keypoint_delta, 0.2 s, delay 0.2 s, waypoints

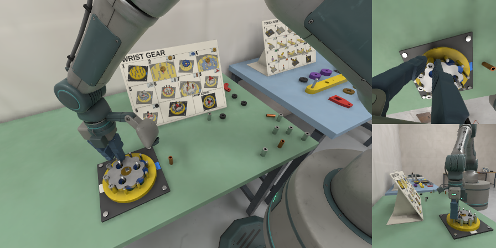R -232 440 318, 3 100 0, 99 -3 -11, 18. Camera 499, -2 69 72, 100 4 0

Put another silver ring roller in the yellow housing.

R500500500487500502513499499
